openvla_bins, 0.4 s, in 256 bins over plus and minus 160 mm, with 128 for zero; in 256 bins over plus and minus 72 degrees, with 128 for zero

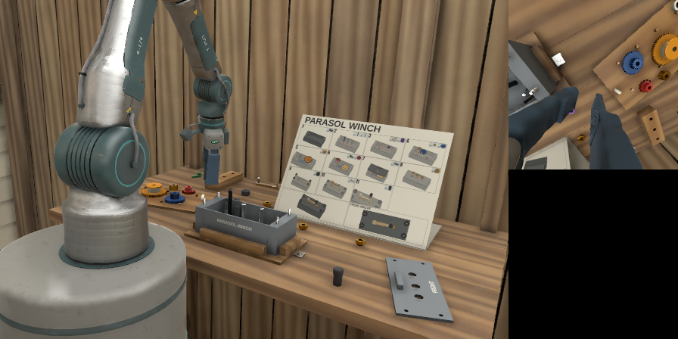R -121 20 1242, -7 91 41, -23 -41 88, 26. Base. Camera 465, 4 -96 -27

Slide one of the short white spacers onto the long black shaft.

112 130 163 134 68 113 73 128 128 128
